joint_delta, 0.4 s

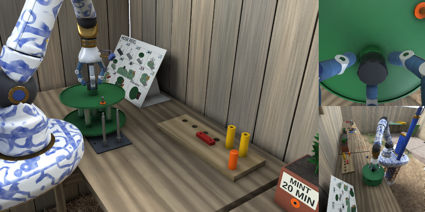R joints -2 24 47 113 -22 52 -132, 367 266 194, 0 0 -100, -98 -21 0, 52, tips 0 -34 147, 30 17 147, -30 17 147. Torso joints 582. Base. Camera -22 -800 613, 50 75 -42, 84 -55 2

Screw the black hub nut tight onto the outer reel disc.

R568542598498428525140489t500506500i495497500m505497500 B500500500
